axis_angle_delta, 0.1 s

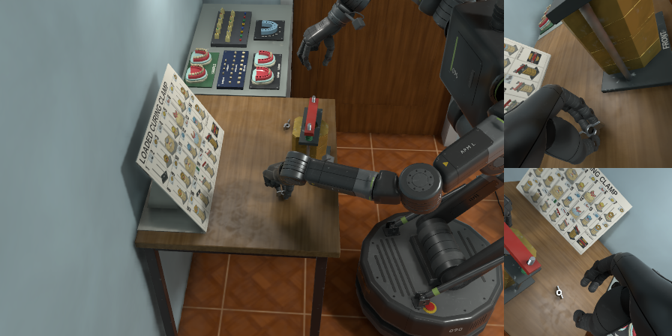R 431 -212 252, 0 1 -100, 100 0 0, 34, tips 15 22 124, 24 72 125, 6 71 125, -10 41 66, -22 39 59. L 580 71 19, 0 0 -100, -24 97 0, 12, tips 15 -32 124, 24 -59 126, 6 -60 125, -10 -41 57, -21 -41 52. Base. Camera 804 1169 1219, -9 -71 -70, -99 15 -3

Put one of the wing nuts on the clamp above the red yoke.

right position: 0.0 0.0 0.0; gripper: 3.4; thumb: 0.0 0.0 0.1; index: 0.0 0.0 0.0; middle: 0.0 0.0 0.0; ring: 0.0 0.0 0.0; little: 0.1 0.0 -0.1
left position: 0.0 0.0 2.4; rotation: -0.11 -0.97 0.21 0.1; gripper: 0.0; thumb: 0.1 -1.3 -0.4; index: -0.2 0.8 -0.2; middle: 0.0 0.5 -0.2; ring: -0.1 -0.1 -0.1; little: 0.0 0.0 0.0
base: 0.0 0.0 0.0
